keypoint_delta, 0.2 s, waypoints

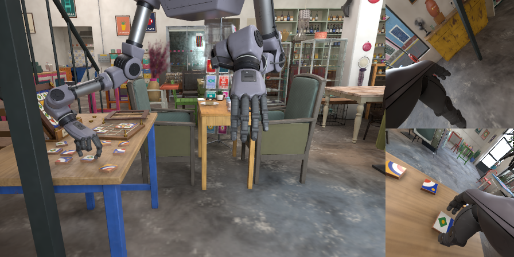R -412 354 906, 0 100 0, 98 0 -20, 58, tips 15 10 124, 24 83 126, 5 83 125, -11 40 66, -27 38 59. L 106 157 560, 0 100 0, 15 0 99, 96, tips 15 12 123, 26 -105 124, 5 -106 125, -16 -106 122, -40 -102 103. Base. Camera 1162, 0 27 96, 100 1 0

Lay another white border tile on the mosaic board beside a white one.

R500511500507500498493500502t500506500i500495500m500495500r500500500l500500500 Li500500500m500500500 B500500500
